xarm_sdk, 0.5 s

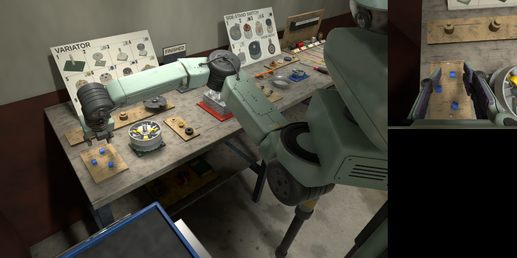R 814 -141 918, 36 -37 -86, -72 -69 -1, 46. Base. Camera 405 413 1449, 13 -78 -62, -98 -18 2
arm.set_servo_cartesian([813.6, -141.1, 918.2, -179.6, -31.0, -46.7])
arm.set_gripper_position(327)
base.move(0.0, 0.0, 0.0)

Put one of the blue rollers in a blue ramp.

arm.set_servo_cartesian([813.4, -140.0, 896.8, -180.1, -30.8, -46.4])
arm.set_gripper_position(171)
base.move(-0.1, -0.1, 0.0)
